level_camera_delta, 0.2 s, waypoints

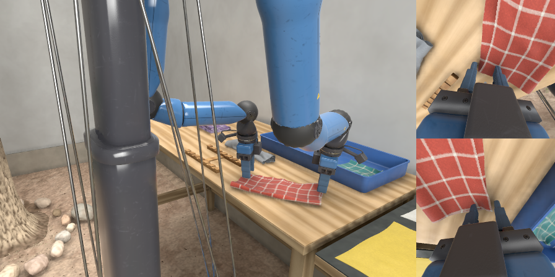R 379 457 887, 1 99 16, 38 -15 91, 38. L 148 455 981, 10 99 13, -38 16 -91, 38. Base. Camera 478, 0 32 95, 100 -1 0

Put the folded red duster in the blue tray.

R501496503500498499500 L501497503500500500500 B500500500
